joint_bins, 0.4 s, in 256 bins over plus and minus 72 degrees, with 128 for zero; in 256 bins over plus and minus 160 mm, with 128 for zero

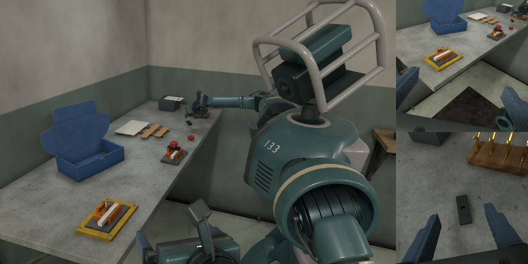R joints 117 99 -125 80 -142 55 70, 362 -799 67, 28 -74 -62, -93 -37 1, 59. L joints -19 56 53 131 126 -76 138, 319 277 237, 43 -84 -34, -90 -41 -14, 110. Torso joints 338. Base. Camera 275 639 585, 3 -92 -39, -100 -5 4

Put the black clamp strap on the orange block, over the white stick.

120 116 116 109 136 109 135 100 128 128 128 128 128 128 128 255 128 128 128 128
